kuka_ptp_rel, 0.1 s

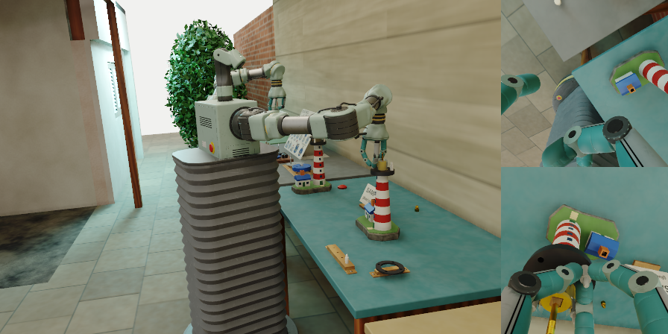R joints 98 72 -87 105 -123 123 112, 422 -418 275, -2 7 -100, 51 86 5, 7, tips 0 -11 146, 11 6 146, -9 5 147. L joints 133 56 -120 89 -108 120 -29, 474 400 387, -1 0 -100, 96 -28 -1, 77, tips 0 -27 104, 49 -28 147, -49 -28 146. Torso joints 415. Base. Camera -572 -1572 643, 39 89 -23, 91 -41 -7

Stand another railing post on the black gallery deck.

R: GRIP(11.7)
R: SET_thumb({thumb_x 0.0, thumb_y -1.5, thumb_z 0.1})
R: SET_index({index_x 1.4, index_y 0.8, index_z 0.1})
R: SET_middle({middle_x -1.5, middle_y 0.8, middle_z 0.1})
L: GRIP(76.8)
